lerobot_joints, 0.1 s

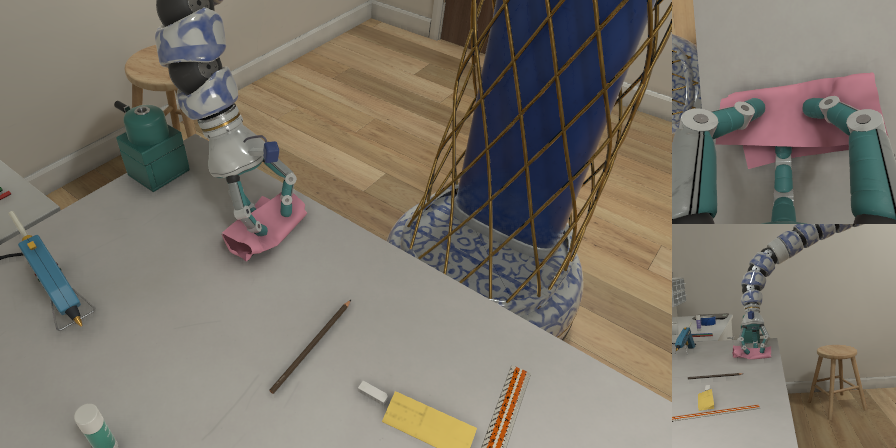R joints 68 17 -33 -4 -12 -20 31, 706 -113 22, -2 44 -90, 85 -47 -25, 40, tips 0 -30 146, 25 15 146, -23 12 145. Torso joints 734. Camera 1129 370 618, -56 -46 -69, -64 77 1
{"j1.pos": 67.9, "j2.pos": 16.8, "j3.pos": -32.6, "j4.pos": -4.4, "j5.pos": -11.6, "j6.pos": -19.6, "j7.pos": 30.6, "grip.pos": 28, "thumb_x.pos": 0.0, "thumb_y.pos": -29.5, "thumb_z.pos": 146.3, "index_x.pos": 25.4, "index_y.pos": 14.6, "index_z.pos": 146.0, "middle_x.pos": -22.6, "middle_y.pos": 12.3, "middle_z.pos": 144.7, "t1.pos": 733.9}

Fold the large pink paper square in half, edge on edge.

{"j1.pos": 72.1, "j2.pos": 18.6, "j3.pos": -35.7, "j4.pos": -8.1, "j5.pos": -11.1, "j6.pos": -14.3, "j7.pos": 32.7, "grip.pos": 41, "thumb_x.pos": 0.0, "thumb_y.pos": -31.7, "thumb_z.pos": 146.3, "index_x.pos": 28.1, "index_y.pos": 16.4, "index_z.pos": 146.1, "middle_x.pos": -41.9, "middle_y.pos": 24.7, "middle_z.pos": 147.2, "t1.pos": 733.5}
